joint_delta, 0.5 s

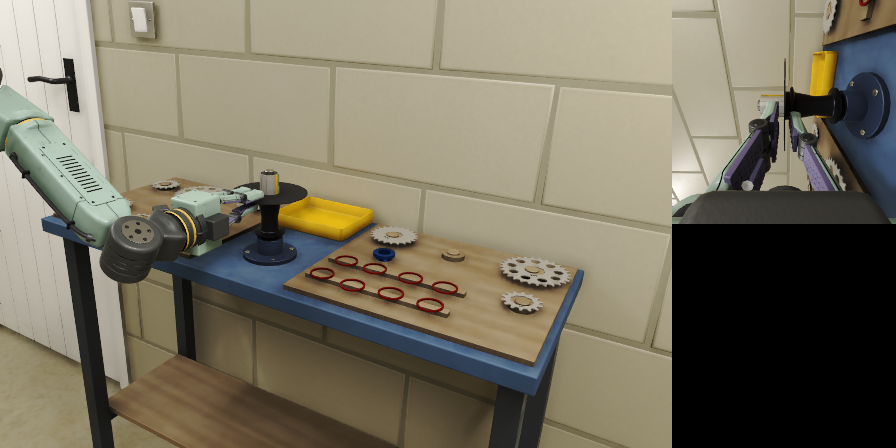R joints -36 104 119 130 7 -92 -30, 797 -127 121, 100 0 1, 1 0 -100, 12. Torso joints 617. Base. Camera 83 -711 424, 81 47 -35, 51 -86 3

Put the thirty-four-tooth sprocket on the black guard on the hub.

R497497500526503476505500 B500500500
